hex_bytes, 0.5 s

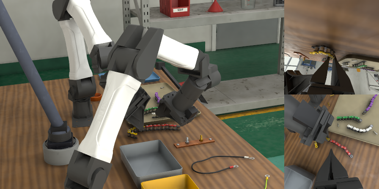R 29 545 1320, -42 81 41, 69 -1 73, 0. L -30 605 1348, 64 75 17, -25 0 97, 11. Camera 1422, -1 35 94, 100 3 0

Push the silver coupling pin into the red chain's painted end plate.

5DA6EC444830570792FFF8338167DE7F280A806DDE
